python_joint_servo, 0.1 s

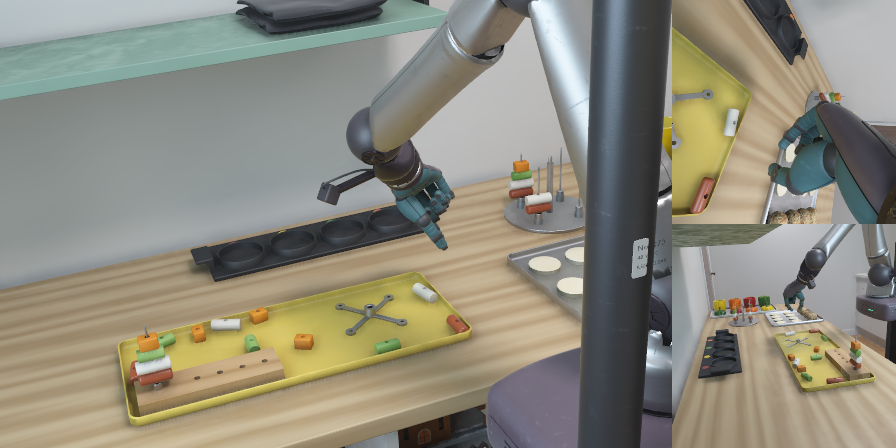R joints -28 25 -5 105 -49 53 62, 498 59 943, -25 -43 -87, 94 -31 -12, 11, tips 16 29 124, 15 65 126, 6 44 74, -10 41 66, -21 39 59. Torso joints 637. Base. Camera -553 526 1498, 87 -26 -41, -32 -94 -9
arm.servo_j([-0.495, 0.434, -0.095, 1.839, -0.850, 0.917, 1.079])
arm.gripper.move(0.011)
arm.move_thumb(0.016, 0.029, 0.124)
arm.move_index(0.015, 0.065, 0.126)
arm.move_middle(0.006, 0.044, 0.074)
arm.move_ring(-0.010, 0.041, 0.066)
arm.move_little(-0.021, 0.039, 0.059)
torso.move(0.637)
base.move(0.000, 0.000, 0.000)

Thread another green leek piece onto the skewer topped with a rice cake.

arm.servo_j([-0.643, 0.486, -0.030, 1.855, -0.884, 1.037, 1.081])
arm.move_thumb(0.015, 0.029, 0.124)
arm.move_middle(0.006, 0.044, 0.073)
arm.move_ring(-0.010, 0.041, 0.065)
arm.move_little(-0.021, 0.040, 0.059)
